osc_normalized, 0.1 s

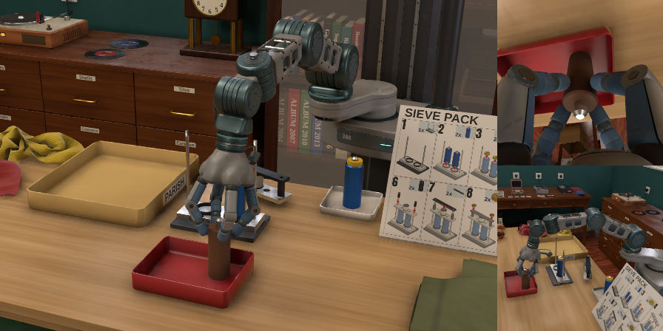R 806 -11 109, 24 -1 -97, 70 70 17, 42, tips 0 -31 156, 31 0 156, 0 31 156, -31 0 156. Base. Camera 1859 668 777, -79 -46 -39, -51 86 1

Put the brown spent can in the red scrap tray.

[0.011, 0.003, -0.003, 0.000, 0.000, 0.000, 0.49, 0.000, 0.000, 0.000, 0.000, 0.000, 0.000, 0.000, 0.000, 0.000, 0.000, 0.000, 0.000, 0.000, 0.000, 0.000]
